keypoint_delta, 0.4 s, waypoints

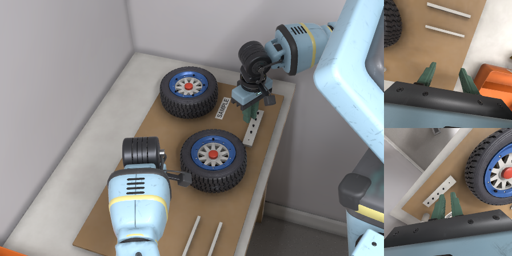R 129 969 930, -1 100 -1, -78 -1 -63, 14. L -129 929 593, 0 100 -1, -33 -1 -94, 57. Base. Camera 1078, -3 74 68, 100 4 0

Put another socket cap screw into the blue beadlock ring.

R514551509497500503501500499 L500500500 B500500500
